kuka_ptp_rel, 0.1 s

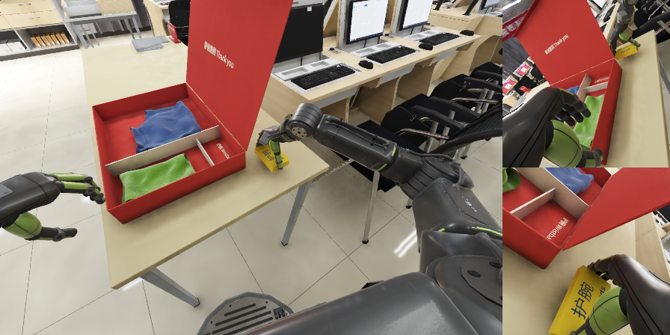R joints 55 50 -56 106 51 -70 34, 531 -209 52, 0 1 -100, 97 26 0, 96, tips 14 -16 122, 21 109 123, 4 107 124, -12 106 121, -28 102 104. L joints 82 96 -68 143 93 -46 10, 341 225 203, 20 -16 -97, -73 63 -26, 50, tips 15 -14 124, 21 -79 126, 4 -79 125, -13 -80 122, -27 -82 109. Torso joints 335. Base. Head -16 49. Camera 96 -21 521, 63 -18 -75, -28 -96 0

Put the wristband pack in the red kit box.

R: PTP_REL {A1 0.10, A2 1.87, A3 -0.29, A4 2.67, A5 0.51, A6 -0.27, A7 1.34}
R: GRIP(94.5)
L: PTP_REL {A1 -0.03, A2 0.00, A3 -0.04, A4 0.00, A5 -0.05, A6 0.04, A7 0.00}
